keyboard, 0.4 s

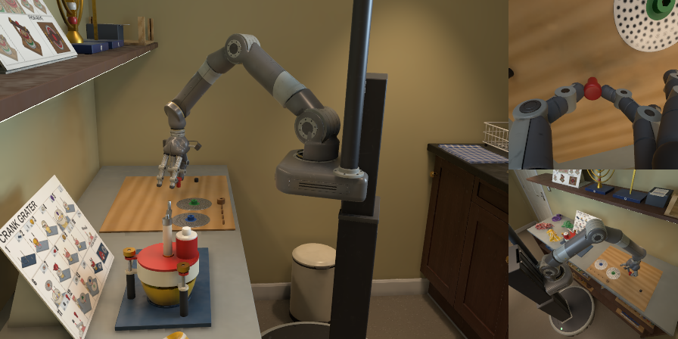R -298 595 1885, 0 100 0, -34 0 -94, 21, tips 0 -24 175, 30 104 172, 0 20 177, -30 99 175. Base. Camera 672, 1 28 96, 100 -3 0

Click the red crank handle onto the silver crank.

> d2 r17 s10 x15 index 0 -6 3 ring 0 -2 1
